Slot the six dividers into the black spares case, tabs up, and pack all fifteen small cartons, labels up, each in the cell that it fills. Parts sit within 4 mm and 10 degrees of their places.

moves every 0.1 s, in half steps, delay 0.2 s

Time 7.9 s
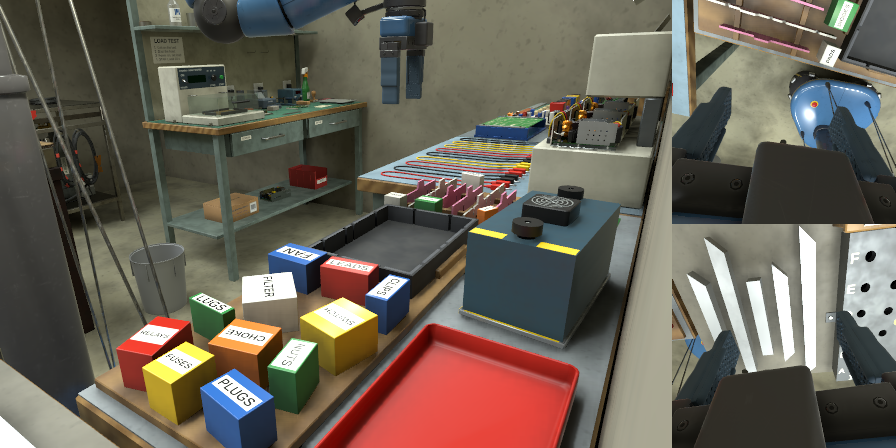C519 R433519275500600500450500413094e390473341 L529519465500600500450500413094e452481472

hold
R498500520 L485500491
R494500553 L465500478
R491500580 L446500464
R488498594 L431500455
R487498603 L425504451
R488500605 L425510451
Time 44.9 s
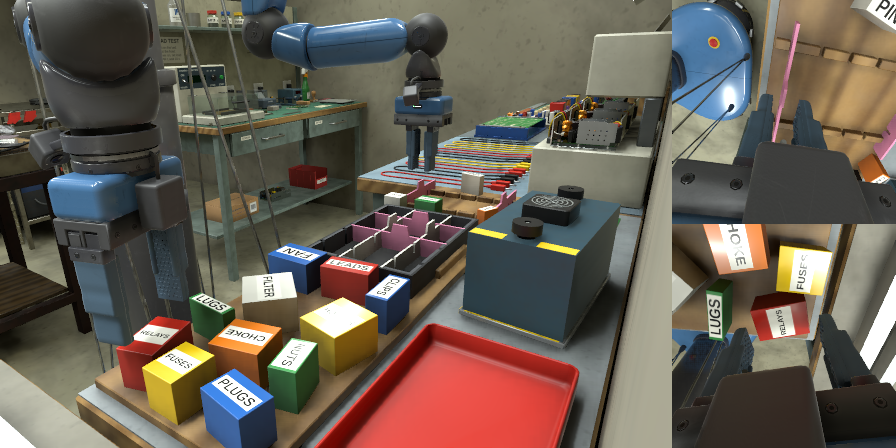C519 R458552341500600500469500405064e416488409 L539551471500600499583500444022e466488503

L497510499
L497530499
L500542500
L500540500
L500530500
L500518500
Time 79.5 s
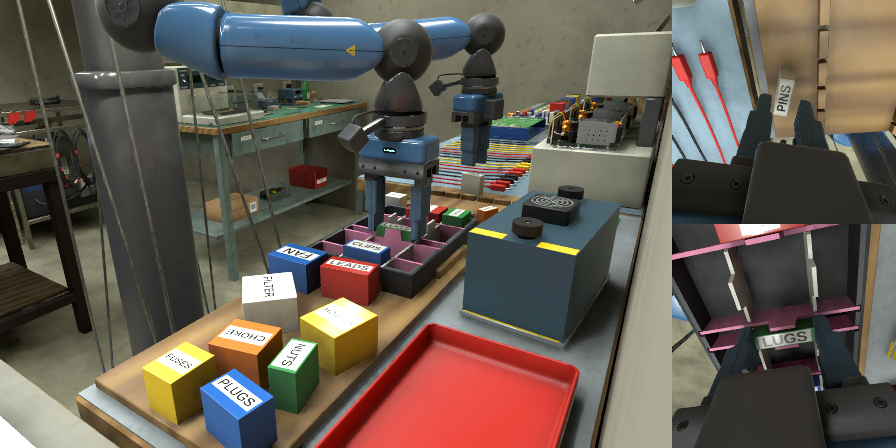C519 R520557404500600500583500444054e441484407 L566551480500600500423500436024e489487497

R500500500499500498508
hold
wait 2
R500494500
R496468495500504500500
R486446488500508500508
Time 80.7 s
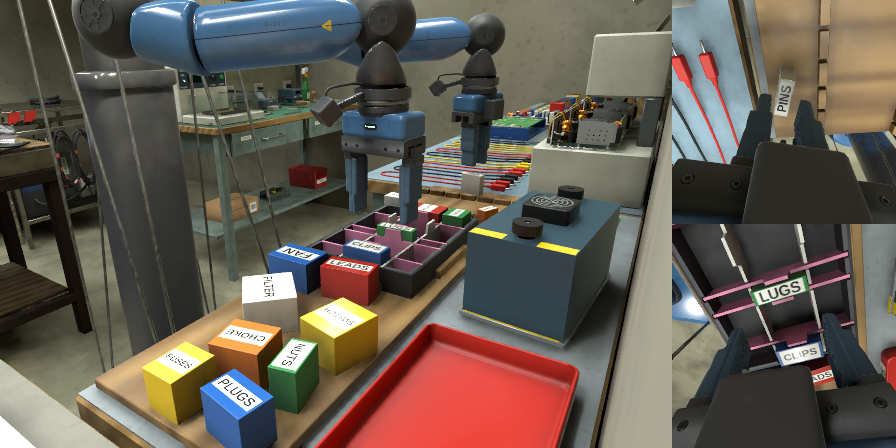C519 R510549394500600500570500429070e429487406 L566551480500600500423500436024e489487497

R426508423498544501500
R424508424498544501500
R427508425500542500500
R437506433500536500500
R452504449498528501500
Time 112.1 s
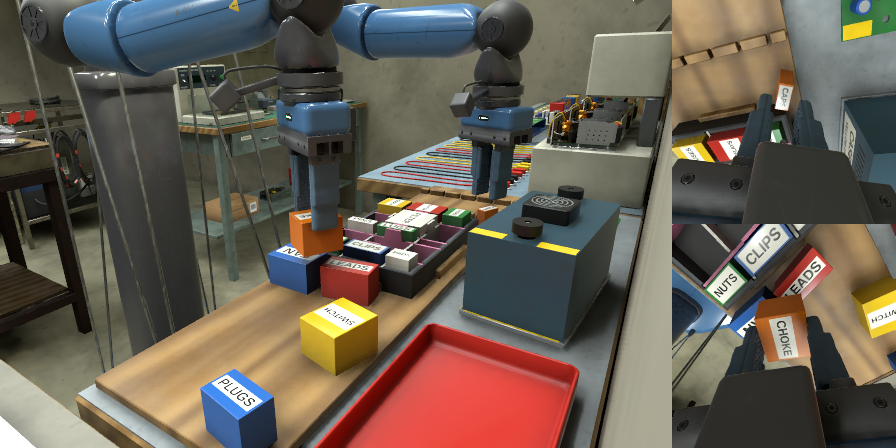C519 R494544381500600500547500412043e419488407 L557551425500600500552500415023e498482478

R534504585502448499500
R526514565502460499500
R515514541502476499500
R507506517502490499500
hold
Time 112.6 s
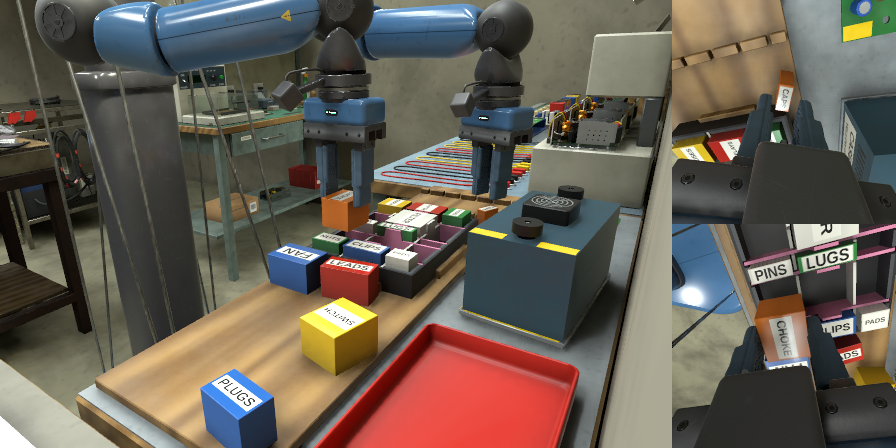C519 R503546404500600500582500443043e423488408 L557551425499600500552500415023e498482478

R500500500
hold
R500502500 L500514500500502500500
R500508500 L502536499500504500500
R500514500 L502540499
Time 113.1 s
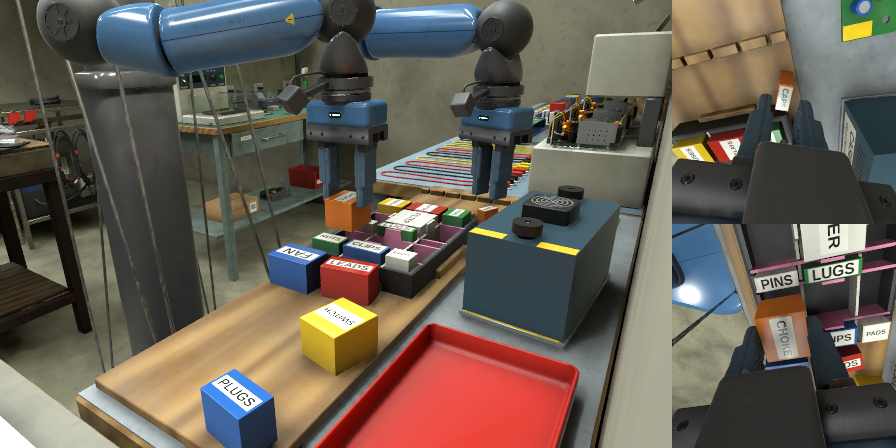C519 R503546404500600500583500444043e423488408 L557553425499600500552500414023e498481477

R498522501 L500524500
R498528501 L500508500
R498530501
R500528500
R500528500
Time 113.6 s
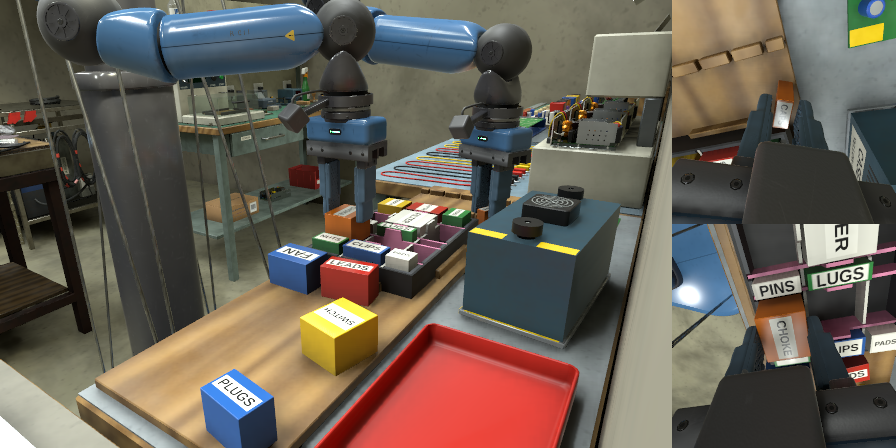C519 R503552404500600500582500443043e423488408 L557559425499600500551500414023e500481476

R500522500
R500510500 L500500500
hold
R500500500 L500500500500500500489
hold
hold
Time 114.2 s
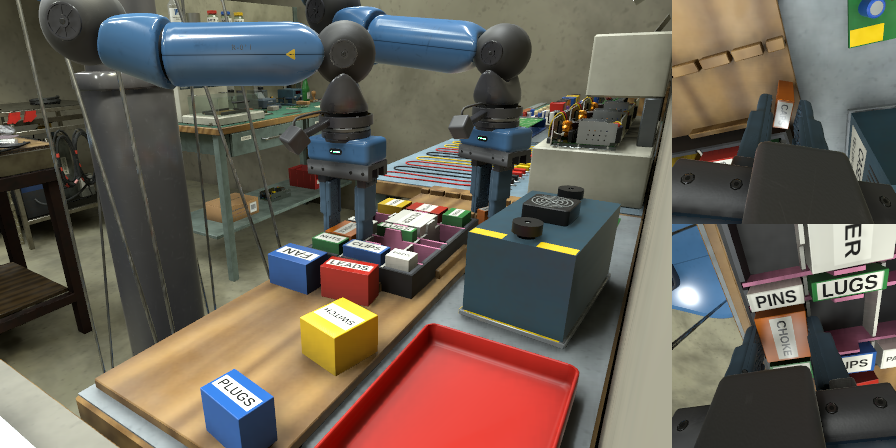C519 R503557404500600500582500443043e424488408 L557559425499600500551500414023e500481476

hold
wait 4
R500500500500500500508
hold
hold
hold
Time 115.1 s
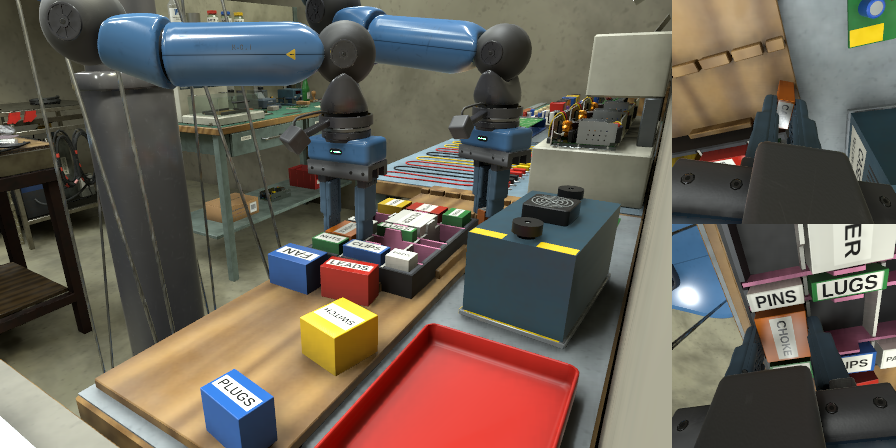C519 R503557404500600500582500443043e424488408 L557559425499600500551500414014e500481476

hold
hold
R499484498 L500484500
R498458494500504500500 L500456500
R493450473500516500490 L493436494500508500500
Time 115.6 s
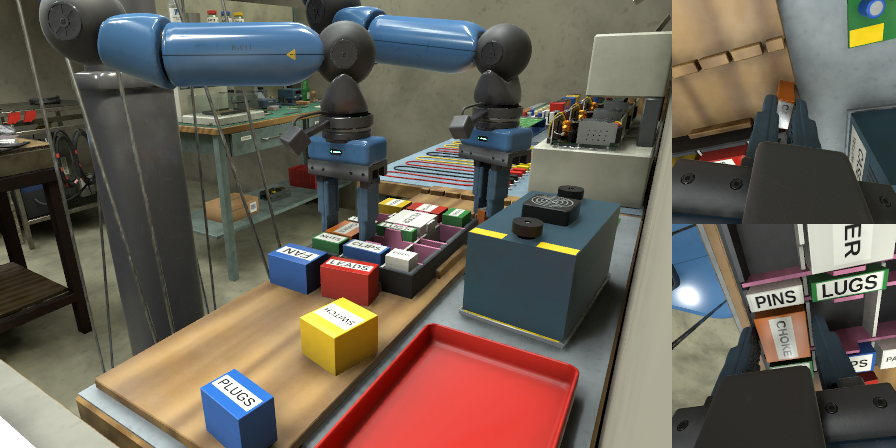C519 R503557404500600500582500443051e424488408 L557558425499600500551500414014e500481476

R483466440500536500500 L481432486500520500500
R475486415500552500500 L469448472500534500500
R473498405501558502500 L458476457500548500500
R473502401498560501500 L453494451502556499500
R475504400498558501500 L452500449500558500500
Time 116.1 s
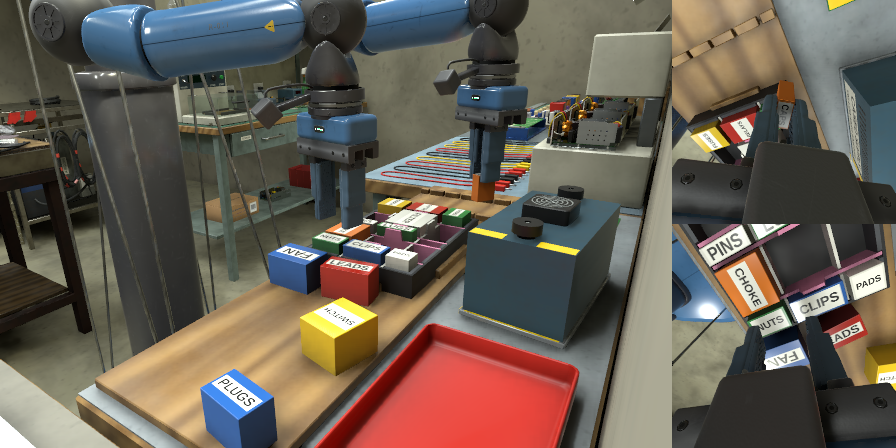C519 R499549390500600501562500421041e421488408 L553543420500600499533499406014e497482477

R474504403498558501500 L450502449500558500500
R474504403498560501500 L451502451500558500500
R474504403500560500500 L451500451501558502500
R475504400500560500500 L451500451501558502500
R473504401498560501500 L455506456500552500500
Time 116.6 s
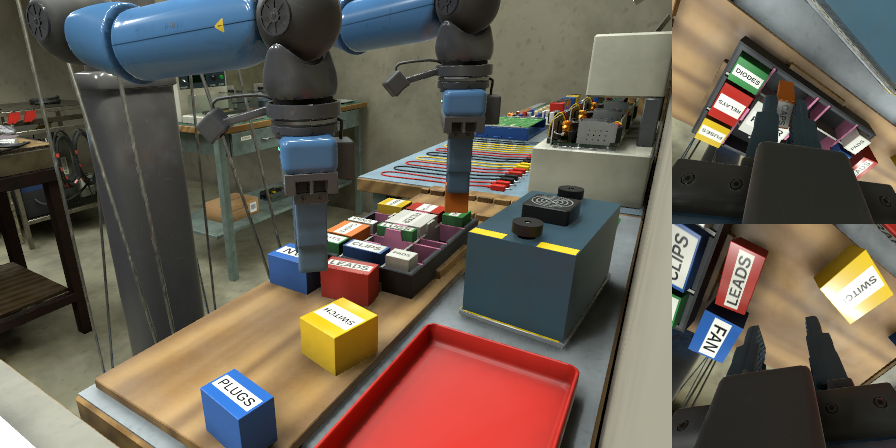C519 R491550360500600501504501400041e424488403 L538544405500600500472500404014e493481471

R474504403498558501500 L465514465498540501500
R474504403498558501500 L478516479498526501500
R474504403498558501500
R478502414498554501500 L497500499
R481500430498544501500
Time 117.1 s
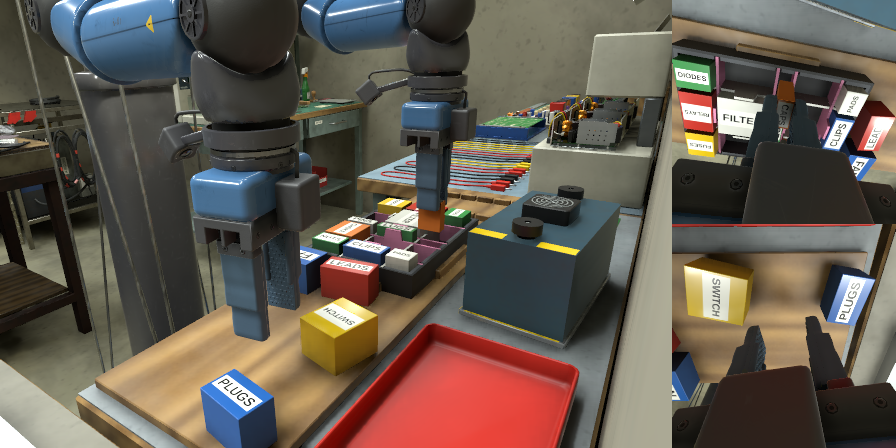C519 R484551333500600500449501414041e430485392 L530546397500600500443500418014e491480467

R487500453498528501500
R493500479500512500500
hold
hold
hold
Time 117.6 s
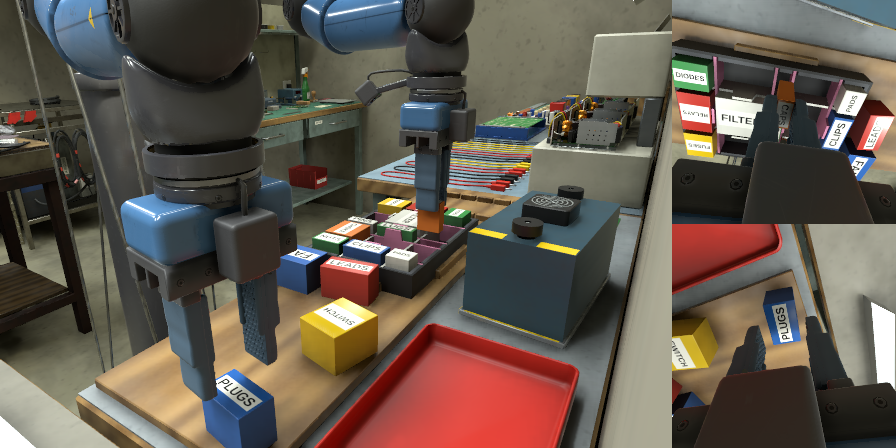C519 R481551322500600500431501428041e433483385 L530546397500600500443500418014e491480467

hold
R501524502 L501504502
R502544504 L501512502
R501534502 L500520500
R500514500 L500524500
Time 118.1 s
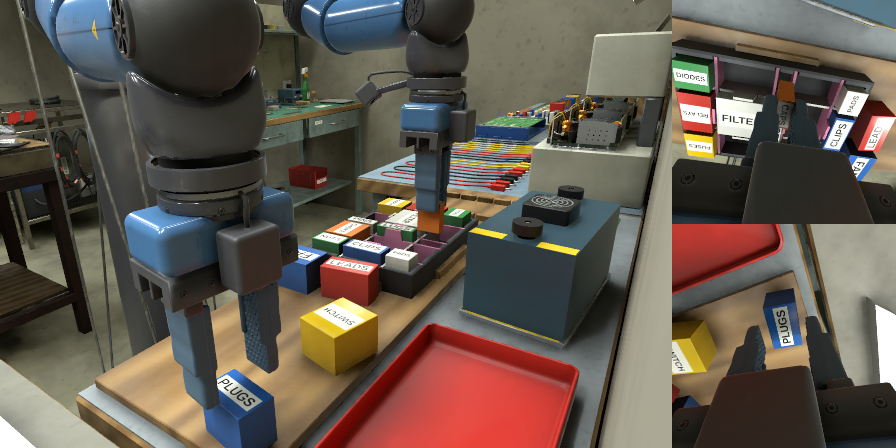C519 R481555322500600500431500428041e433483385 L530547398500600500443500418014e491480467

L500528500
R500500500 L500530500
L500530500
L500528500
L500516500
